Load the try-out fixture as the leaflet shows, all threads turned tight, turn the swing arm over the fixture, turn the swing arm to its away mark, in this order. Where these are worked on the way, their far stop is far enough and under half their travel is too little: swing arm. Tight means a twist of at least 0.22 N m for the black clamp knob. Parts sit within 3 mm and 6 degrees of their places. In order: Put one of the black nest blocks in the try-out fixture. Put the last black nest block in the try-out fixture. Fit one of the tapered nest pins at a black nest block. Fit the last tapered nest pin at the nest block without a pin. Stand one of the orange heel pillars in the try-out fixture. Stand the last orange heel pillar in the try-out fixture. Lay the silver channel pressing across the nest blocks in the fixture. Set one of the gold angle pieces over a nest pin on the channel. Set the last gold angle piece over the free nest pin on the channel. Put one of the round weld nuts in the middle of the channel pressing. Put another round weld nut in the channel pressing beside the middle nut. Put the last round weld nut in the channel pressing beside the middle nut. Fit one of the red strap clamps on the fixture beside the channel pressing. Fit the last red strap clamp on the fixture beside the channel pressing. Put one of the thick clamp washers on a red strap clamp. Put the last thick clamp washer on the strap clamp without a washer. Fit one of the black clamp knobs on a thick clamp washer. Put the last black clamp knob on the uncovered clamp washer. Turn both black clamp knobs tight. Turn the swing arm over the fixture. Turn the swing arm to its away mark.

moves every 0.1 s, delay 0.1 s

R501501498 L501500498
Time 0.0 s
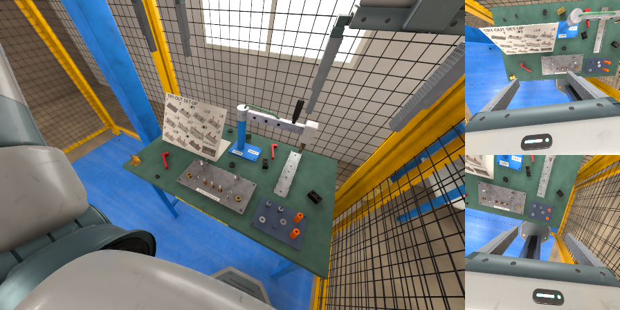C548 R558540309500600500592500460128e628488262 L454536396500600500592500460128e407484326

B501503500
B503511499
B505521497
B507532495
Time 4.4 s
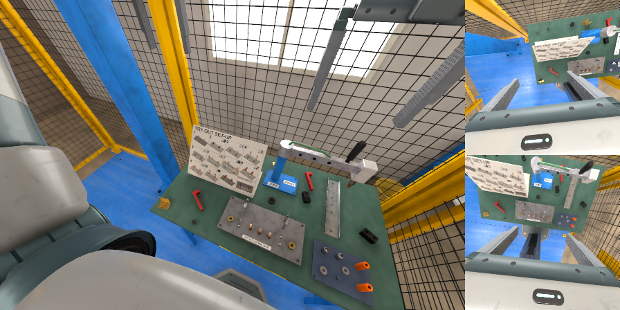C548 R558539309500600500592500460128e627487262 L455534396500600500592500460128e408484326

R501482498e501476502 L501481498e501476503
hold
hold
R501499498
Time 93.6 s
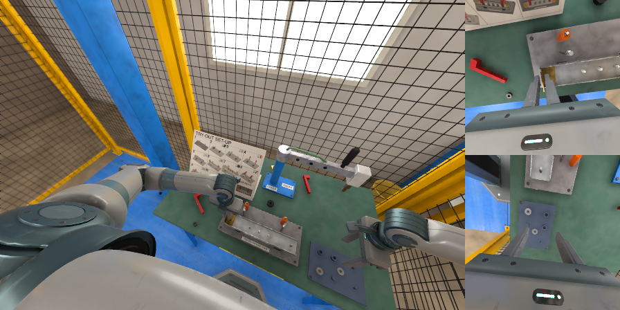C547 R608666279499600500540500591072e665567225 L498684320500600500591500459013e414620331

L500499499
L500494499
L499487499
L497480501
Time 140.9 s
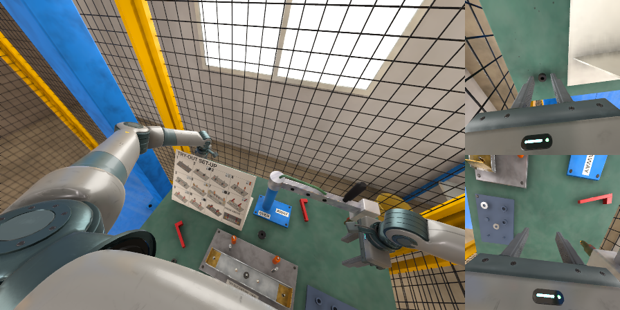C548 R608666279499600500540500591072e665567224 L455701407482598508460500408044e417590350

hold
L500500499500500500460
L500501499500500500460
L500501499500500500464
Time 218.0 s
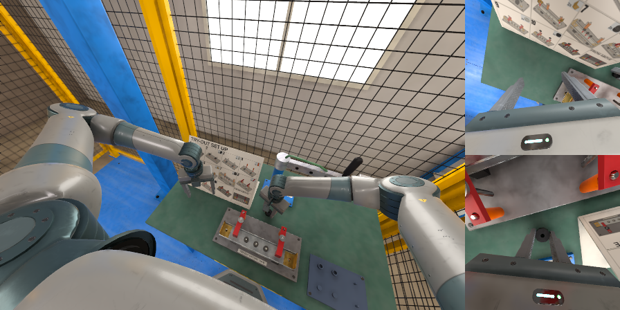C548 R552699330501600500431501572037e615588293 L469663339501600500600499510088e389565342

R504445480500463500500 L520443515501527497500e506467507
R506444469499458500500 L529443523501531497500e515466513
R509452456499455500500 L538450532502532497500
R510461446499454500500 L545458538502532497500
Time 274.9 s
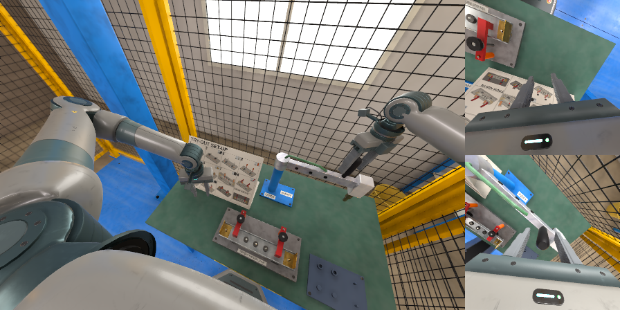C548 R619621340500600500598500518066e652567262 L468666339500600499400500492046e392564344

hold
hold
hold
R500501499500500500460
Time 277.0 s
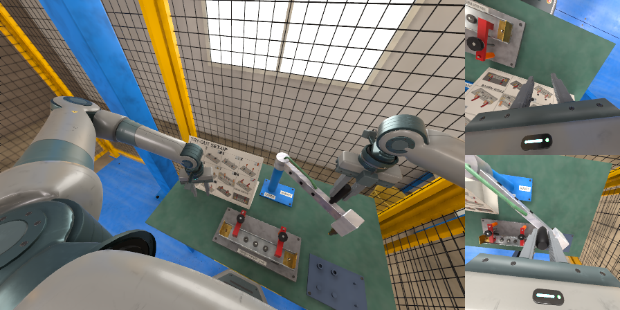C547 R591621310500600500587500451027e655567257 L468666340500600500400500492046e392564345

R449501480500523500500e481500532
R448501483500523500500e479491536
R447501486500523500500e477487539
R446501490499523501500
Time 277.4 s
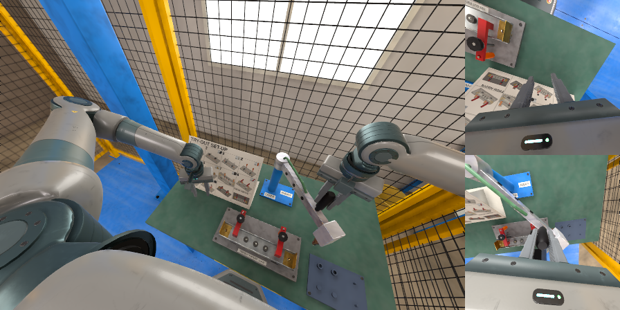C547 R575621305501600501571500430027e649566267 L468666340500600500400500492046e392564345

R445501493499523501500
R445501497500523501500
R446501501500523500500
R446501505500523500500
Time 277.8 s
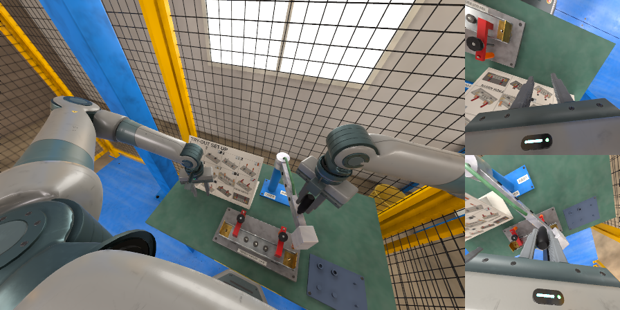C548 R558620303500600500550500413027e639566281 L468666339500600500400500492046e392564345

R446501508500523500500
R450501511500521501500
R457501511500518501500
R468501510500514501500
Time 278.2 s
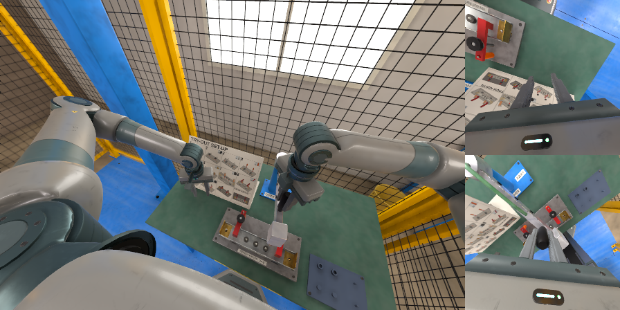C548 R543620306500600500527499404027e625567293 L469666339500600500400500492046e392564345

R478501507500509501500
R488501504501505500500
hold
hold
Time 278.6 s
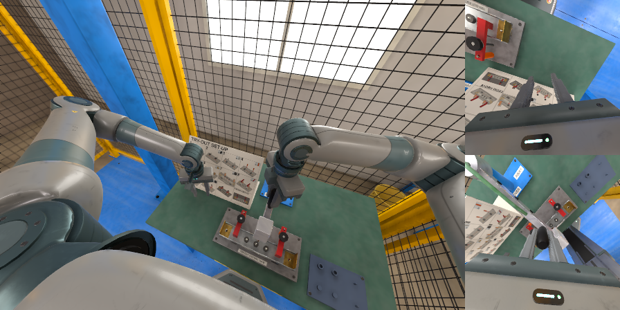C548 R537620308500600499518499402027e620567296 L469666339500600499400500492046e392564344

hold
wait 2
R503501498501498500500
R507501496501495500500
R517501493501491500500
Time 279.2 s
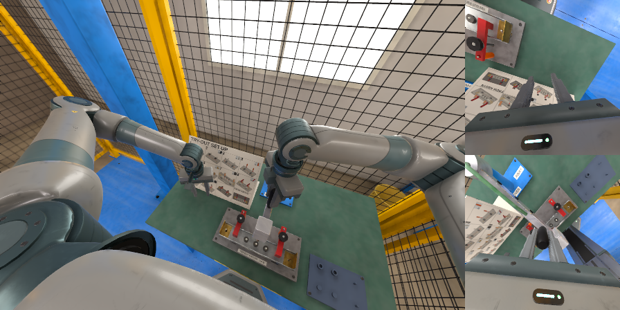C548 R537620308500600500518499402027e620567296 L469666339500600499400500492046e392564344

R526501490500486501500
R538501487500481501500
R547501487500478501500
R553501489500476500500
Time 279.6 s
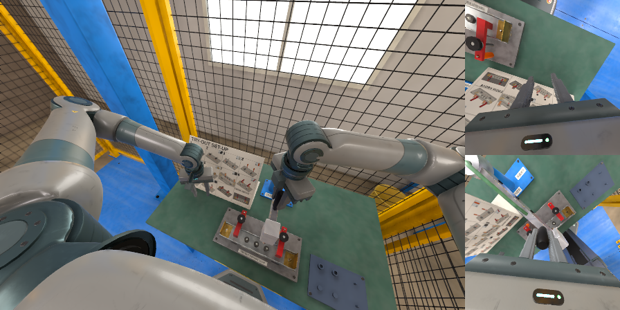C548 R545620305500600500532500405027e630567289 L469666339500600499400500492046e393564345

R555501492500476500500
R555501496500476500500
R555501499500476500500
R555501503500476499500
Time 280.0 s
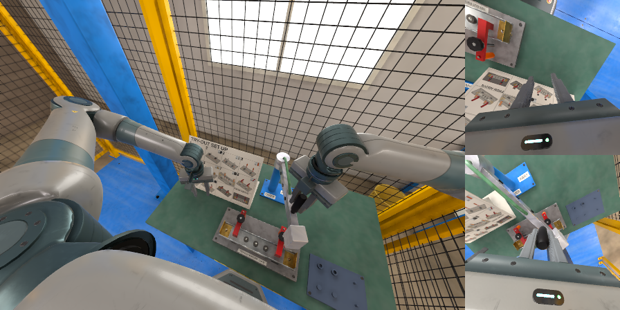C547 R561620303499600500556500417028e643566276 L469666340500600500400500492046e392564345

R555501506500476499500
R555501510500476499500
R554501514500476499500
R553501518500476500500
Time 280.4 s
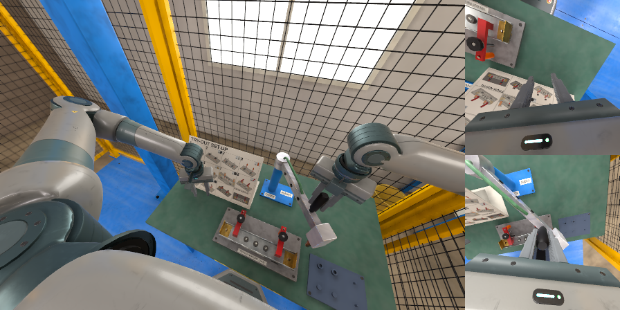C547 R578620305500600500576500435028e652565263 L469666340500600500400500492046e392564345

R551501521500476500500
R549501524500476500500
R547501527500476499500
R545500531501476499500
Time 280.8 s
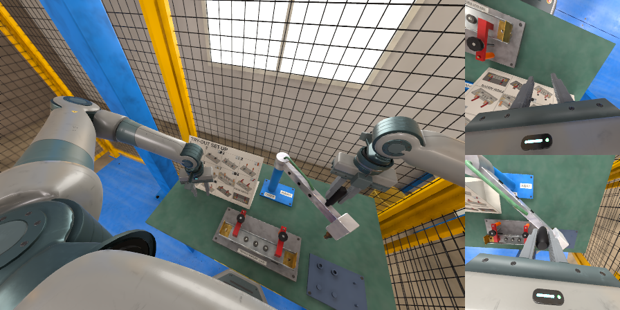C547 R593620312499600499591501458027e657564255 L469666340500600500400500492046e392564345

R543500533501476499500
R540500536501476499500
R537500539500476499500
R534500541500476499500e493494515
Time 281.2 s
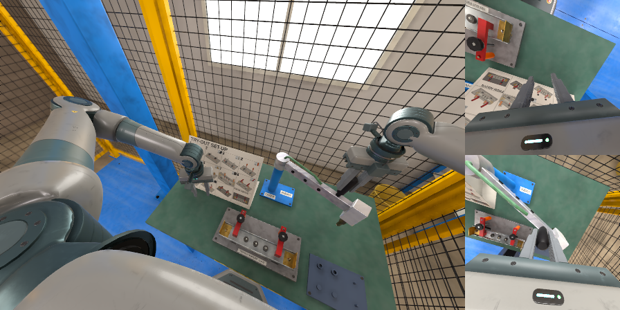C547 R607620322499600500599501484027e657563254 L468666340500600500400500492046e392564345

R531500542501477499500e491492519
R526500539501479499500
R520500534501482499500
R514500525501487499500
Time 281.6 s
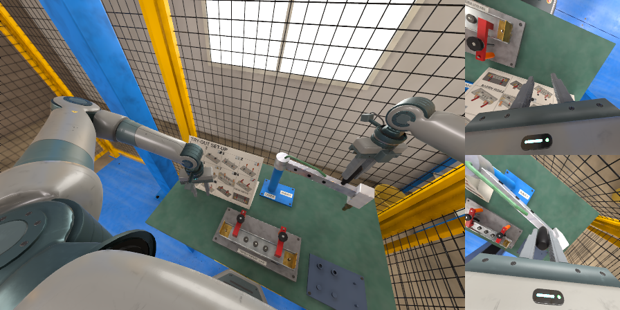C548 R617620335499600499600501509027e654561260 L468666339500600500400500492046e392564345

R508500517501492499500
R504500508501496499500
hold
hold
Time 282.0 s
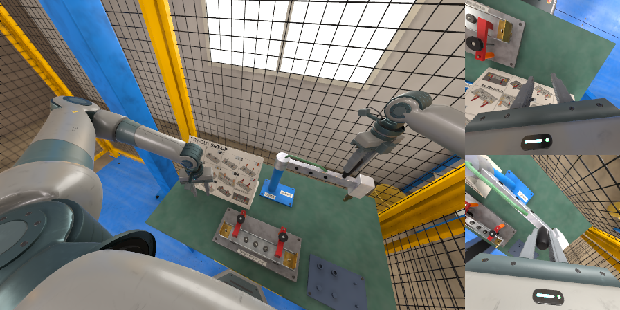C548 R619620340499600499598501519027e653561262 L468666339500600499400500492046e391564344

hold
hold
hold
R500500500500500499539
hold
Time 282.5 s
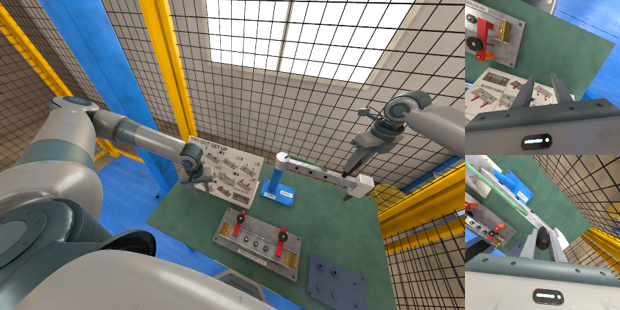C548 R619620340499600499598501519029e653561262 L468666339500600500400500492046e392564344

hold
hold
R500500498
R500493498
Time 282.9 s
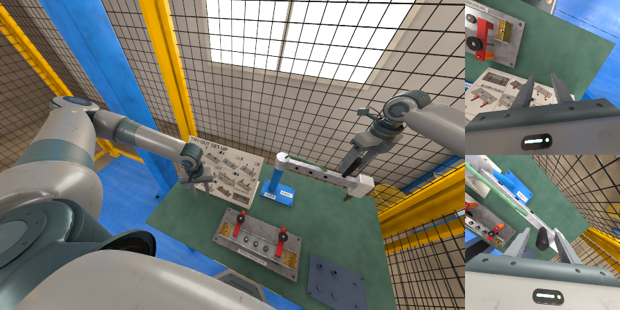C548 R619620341500600499598500519066e653561262 L468666339500600499400500492046e392564344

R501483498
R500465498
R500449498
R499438498
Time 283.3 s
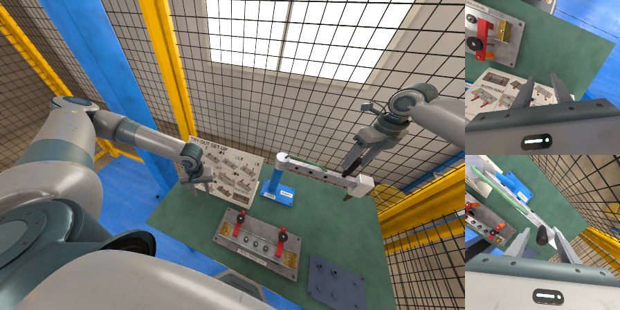C548 R619612340500600500598500519066e653557263 L468666339500600499400500492046e391564344

R500434499e496457505
R500440498e495454504 Le501497501
R500449498e495453502
R499462498e495462501
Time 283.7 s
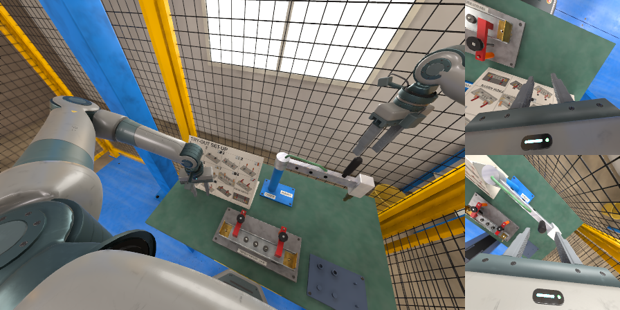C548 R620592340500600500598500519066e652544264 L468666339500600499400500492046e392563344

R500475499e495472502
R500486499e497483500
hold
hold
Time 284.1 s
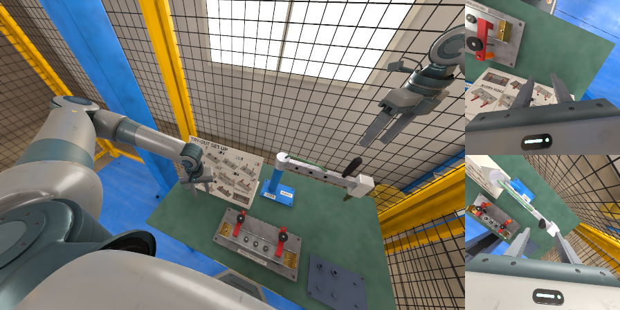C548 R620586341500600499598500519066e651537263 L468666339500600500400500492046e392563345

hold
R500500498
hold
hold
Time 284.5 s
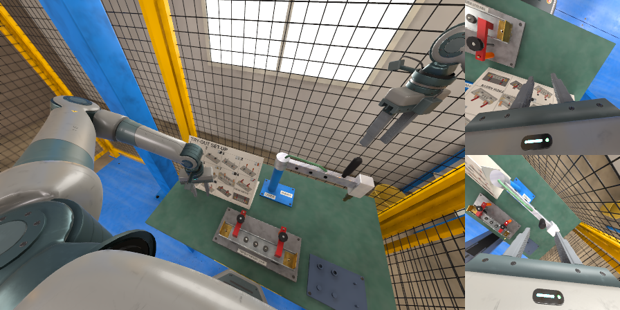C548 R620586340500600499598500519066e651536263 L468666339500600500400500492046e392563345

hold
hold
hold
hold
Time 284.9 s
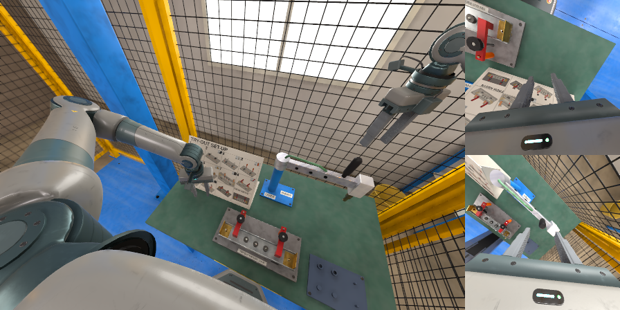C548 R620586340500600499598500519066e651536263 L468666339500600499400500492046e392563345

done
